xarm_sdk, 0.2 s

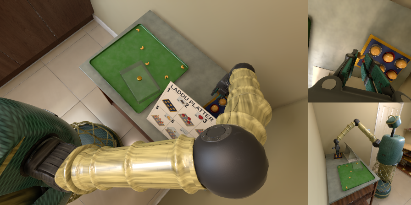R 649 -653 112, 1 1 -100, -29 -96 -1, 21. Base. Camera 225 -447 930, 27 8 -96, 42 -91 4
arm.set_servo_cartesian([648.6, -653.3, 111.6, -179.3, -0.7, -16.7])
arm.set_gripper_position(162)
base.move(0.0, 0.0, 0.0)

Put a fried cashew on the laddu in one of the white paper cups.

arm.set_servo_cartesian([636.3, -688.2, 110.8, -179.8, -0.6, -26.2])
arm.set_gripper_position(118)
